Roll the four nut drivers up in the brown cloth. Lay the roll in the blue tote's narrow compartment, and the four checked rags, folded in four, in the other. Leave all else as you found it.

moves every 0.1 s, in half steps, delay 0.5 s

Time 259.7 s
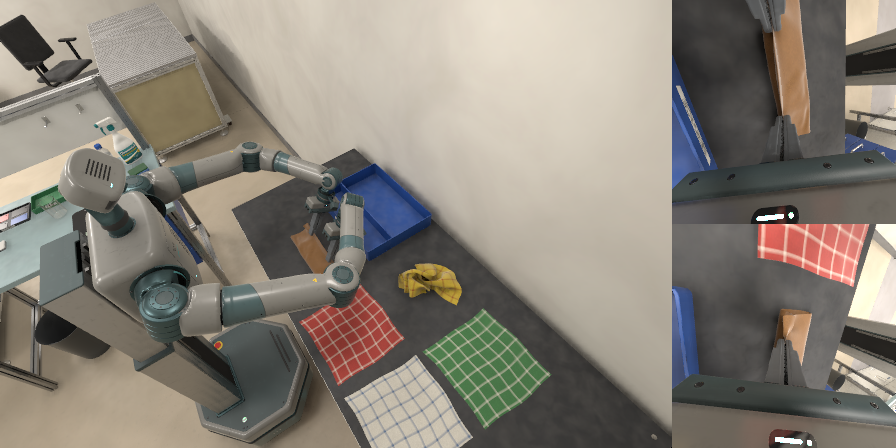C549 R456776439456586474426449456002e473707372 L438776473456586474426449456002e387704517

R504508501 L506508503500500503500
R504508501 L506508503499500501500
R501504501499500501500
hold
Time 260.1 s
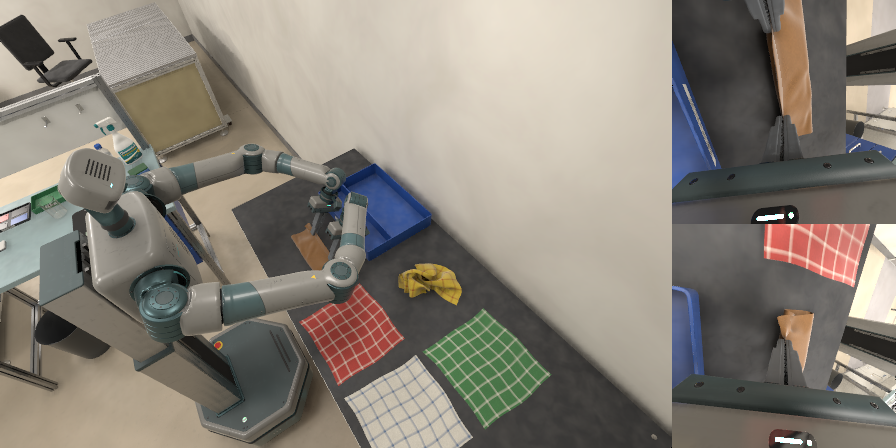C549 R458778440455585473427447457002e471707375 L439778474455585473427447457002e388705515

hold
hold
hold
hold
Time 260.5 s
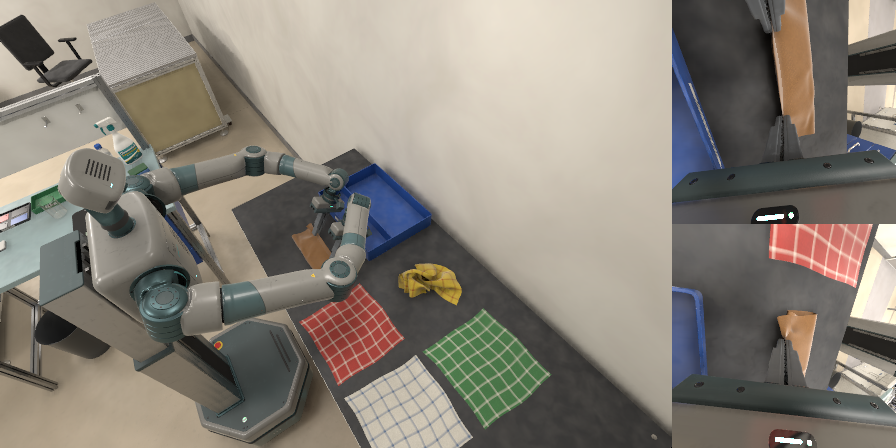C549 R459779440453584473427446457002e471708377 L440779475453584472428446457002e390706513

R501500499 L500498500
R503500500 L501500501
R506500503 L501500501
R506500503500500500510 L503500503500500500510
hold
R500498500 L500498500
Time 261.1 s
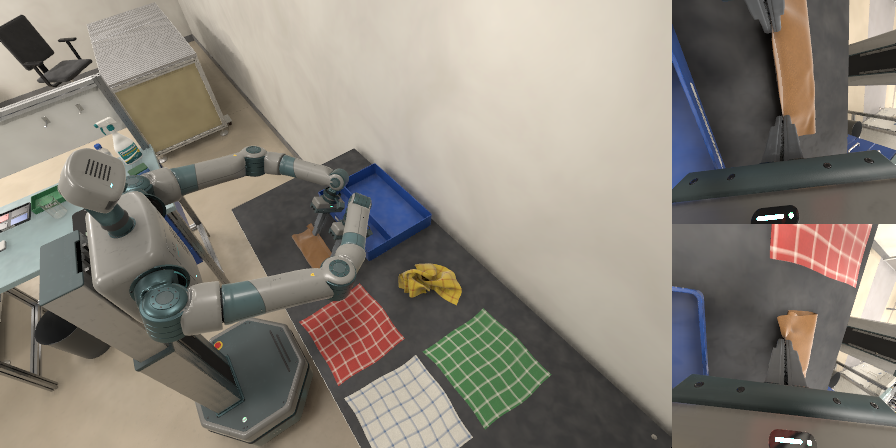C549 R459779440453584472428446458002e470708377 L440779475454584472428446457002e390706513

hold
R499498499500500500506 L497498497500500500506
L499498499
R500498500500500500504 L500498500500500500504
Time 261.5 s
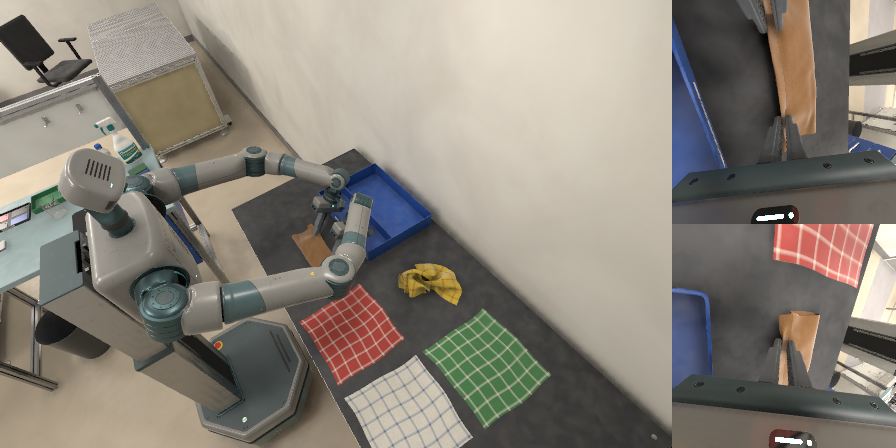C549 R460780441453584472428445458012e470708378 L441780475454584472428446457012e390706513

R501498501 L501498501
L501498501
hold
hold
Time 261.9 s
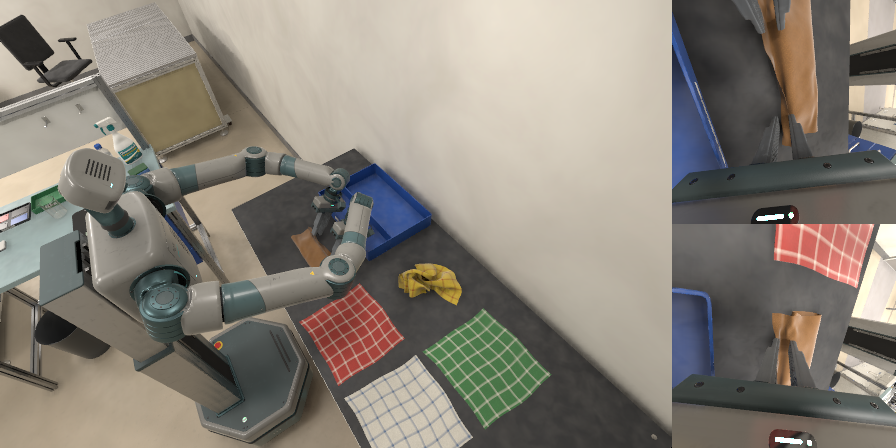C549 R460779441453584472428445458018e470708379 L441780475454584472428446457018e391706513

hold
R501496501501500499500 L503496500
R506494503503500497503 L506494503501500499503
R513490507 L511490506503500497500
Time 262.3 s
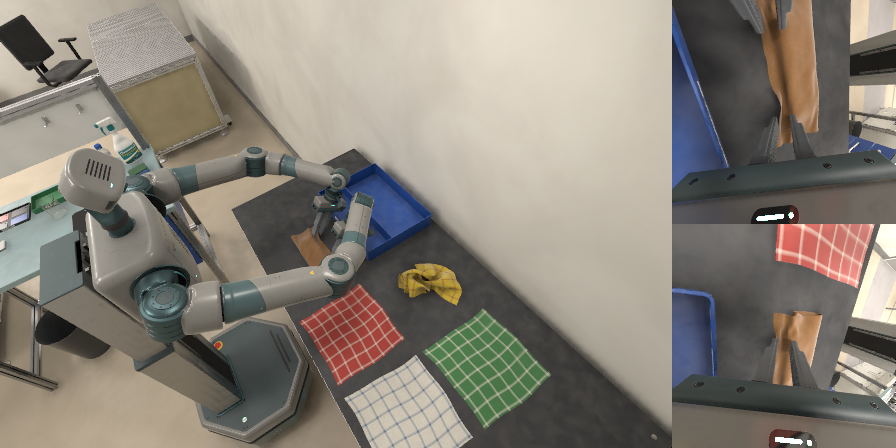C549 R461779441453584472428445458022e470708379 L442780476453584472428446457022e391706512

R515486507503500494503 L514486509503500494503e513482496
R515480510504500490500e506478506 L515480507506500492500
R513474507507500487507 L513474507507500487507
R507464504510500482500 L507466504510500482500
R504458501513500479510 L503458503512500478510
R500458500514500475500 L497460500513500476500
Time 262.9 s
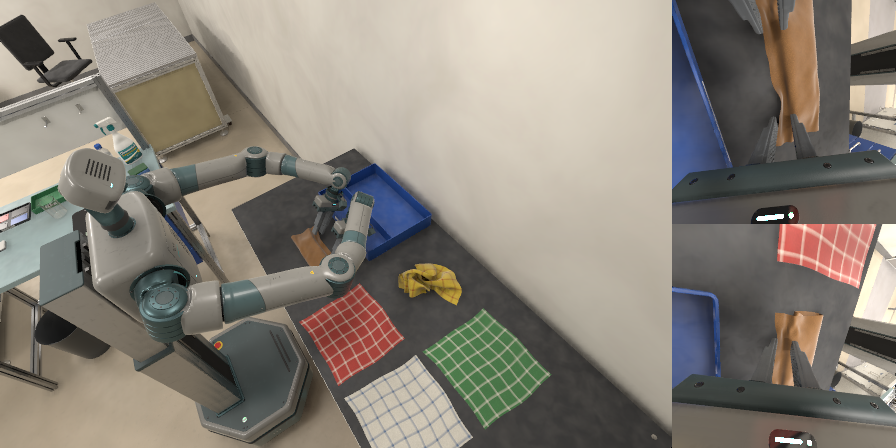C549 R462779442454584473427447457028e470707380 L443779477454585473427447457028e392705512

R496464499514500475513 L494464494514500475513
R483472497514500475500 L487472484514500475500
R472476497516500476513 L481476474514500475513
R458482494516500476500 L472482466514500475500
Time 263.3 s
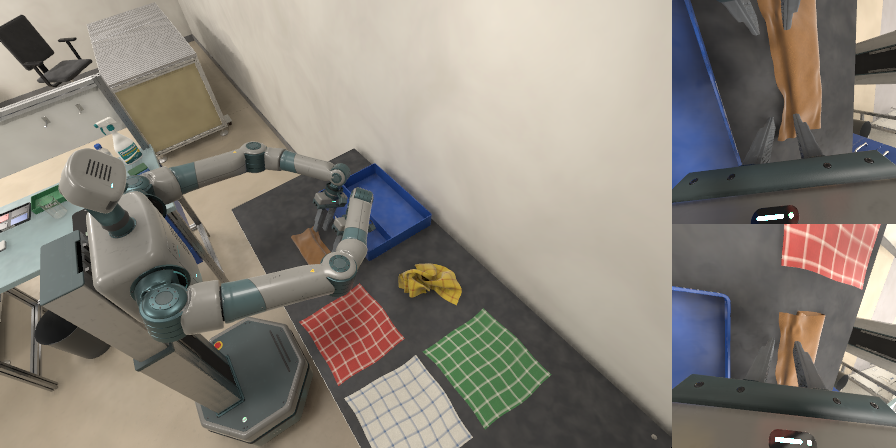C549 R465774444461589477423455455046e473702375 L445775478461589477423455455045e389700517

R451486490514500478514 L464484460513500476514
R446490485514500478500e507494473 L457490461512500478500
R448496481513500479514e506496475 L457496464512500478514
R454506478510500482500 L457508470510500482500
